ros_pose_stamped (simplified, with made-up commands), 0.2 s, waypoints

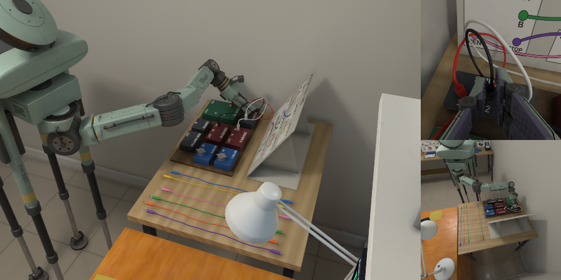R 581 675 82, 67 29 -68, 41 -91 2, 11. Base. Camera 1243 -664 1059, -43 66 -61, 84 54 0
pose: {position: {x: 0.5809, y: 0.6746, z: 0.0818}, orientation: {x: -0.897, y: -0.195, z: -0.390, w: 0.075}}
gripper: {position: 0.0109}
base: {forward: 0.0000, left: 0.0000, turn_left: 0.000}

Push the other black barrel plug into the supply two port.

pose: {position: {x: 0.5757, y: 0.6715, z: 0.0758}, orientation: {x: -0.899, y: -0.197, z: -0.384, w: 0.071}}
gripper: {position: 0.0004}
base: {forward: -0.0001, left: 0.0000, turn_left: 0.000}
